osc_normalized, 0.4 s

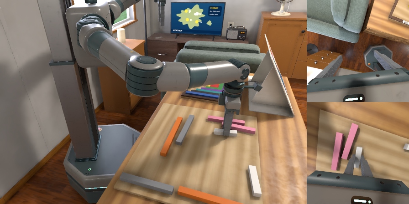R 602 -510 29, -1 -1 -100, -27 -96 1, 21. L 433 359 293, 0 0 -100, 0 -100 0, 128. Base. Camera 276 -1203 595, 5 86 -51, 100 -7 -3

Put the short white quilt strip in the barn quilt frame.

[0.018, 0.077, 0.329, -0.001, -0.010, -0.013, 0.72, 0.002, -0.002, 0.000, 0.000, 0.000, 0.000, -1.00, 0.000, 0.000, 0.000]
